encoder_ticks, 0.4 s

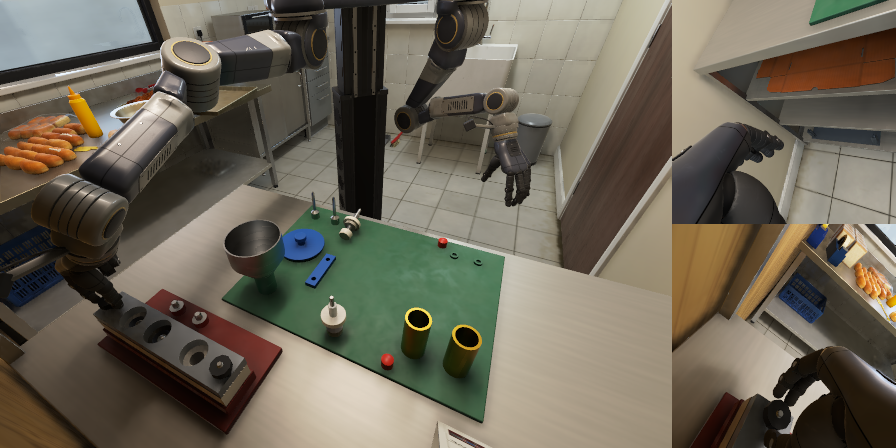R joints 46 87 -121 21 83 -87 109, 477 -656 921, 1 0 -100, -67 -74 0, 30, tips 14 24 124, 24 69 125, 6 69 125, -10 43 56, -22 42 51. L joints 18 -23 10 130 18 -78 -25, 302 269 833, -9 0 -100, -100 0 9, 96, tips 15 12 123, 21 -106 124, 4 -106 125, -13 -107 122, -28 -104 102. Torso joints 591. Base. Camera 898 -340 1321, -76 17 -63, 26 96 -6
2573,3040,669,2281,2991,1053,3291,30,14,24,124,24,69,125,6,69,125,-10,43,56,-22,42,51,2253,1784,2156,3523,2248,1164,1761,96,15,12,123,21,-106,124,4,-106,125,-13,-107,122,-28,-104,102,591,0,0,2048

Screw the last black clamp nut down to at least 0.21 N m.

2702,3111,649,2558,2940,1201,3221,32,15,23,124,24,70,125,6,70,125,-10,41,64,-21,40,58,2255,1784,2156,3525,2248,1162,1760,96,15,12,123,21,-106,124,4,-106,125,-13,-107,122,-28,-104,102,591,0,0,2048
